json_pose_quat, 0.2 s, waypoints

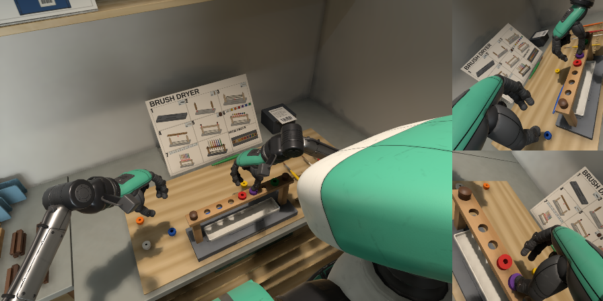R 451 -12 167, -1 6 -100, 87 49 2, 33, tips 15 23 124, 24 71 125, 6 71 125, -10 40 66, -21 39 60. L 441 243 250, 0 -24 -97, -70 70 -17, 34, tips 14 -22 124, 24 -71 125, 7 -71 125, -10 -40 65, -22 -39 60. Base. Camera -1 247 763, 68 -30 -66, -44 -89 -5
{"right": {"position": [0.451, -0.012, 0.167], "rotation": [0.019, -0.503, -0.864, -0.021], "gripper": 0.033, "thumb": [0.015, 0.023, 0.124], "index": [0.024, 0.071, 0.125], "middle": [0.006, 0.071, 0.125], "ring": [-0.010, 0.040, 0.066], "little": [-0.021, 0.039, 0.060]}, "left": {"position": [0.441, 0.243, 0.250], "rotation": [0.046, 0.373, -0.920, 0.110], "gripper": 0.034, "thumb": [0.014, -0.022, 0.124], "index": [0.024, -0.071, 0.125], "middle": [0.007, -0.071, 0.125], "ring": [-0.010, -0.040, 0.065], "little": [-0.022, -0.039, 0.060]}, "base": [0.000, 0.000, 0.000]}

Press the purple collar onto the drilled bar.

{"right": {"position": [0.451, -0.015, 0.181], "rotation": [0.018, -0.503, -0.864, -0.022], "thumb": [0.016, 0.022, 0.124], "middle": [0.006, 0.070, 0.125]}, "left": {"position": [0.448, 0.252, 0.229], "rotation": [0.045, 0.361, -0.926, 0.101], "gripper": 0.035, "thumb": [0.014, -0.023, 0.124], "index": [0.024, -0.072, 0.125], "middle": [0.007, -0.072, 0.125], "little": [-0.021, -0.039, 0.060]}}
